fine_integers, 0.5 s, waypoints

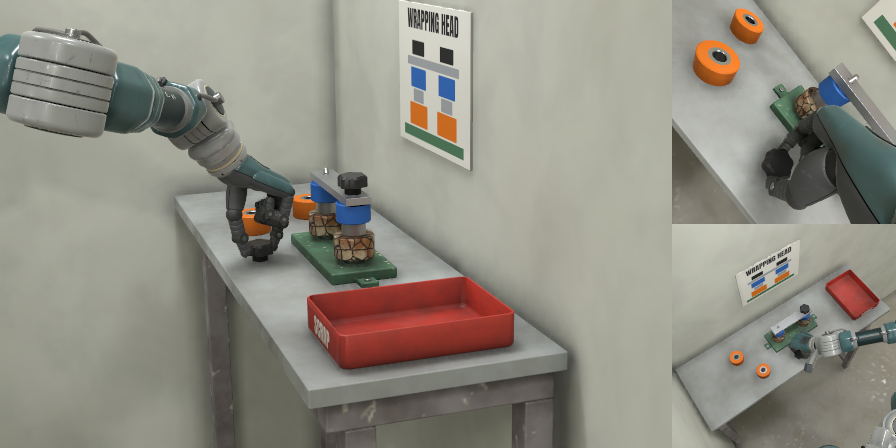R 456 -309 25, 0 0 -100, 100 0 0, 17, tips 16 24 124, 16 67 125, 6 45 63, -10 43 56, -22 42 51. Base. Camera -349 -1557 455, 58 77 -26, 79 -61 -3
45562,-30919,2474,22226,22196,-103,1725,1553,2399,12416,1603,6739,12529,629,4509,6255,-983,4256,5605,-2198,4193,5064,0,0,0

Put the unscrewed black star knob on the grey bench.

45604,-30898,2132,22315,22146,-85,2367,1527,1827,12420,1571,7384,12545,630,4460,6351,-976,4175,5710,-2164,4195,5052,-8,-6,-7
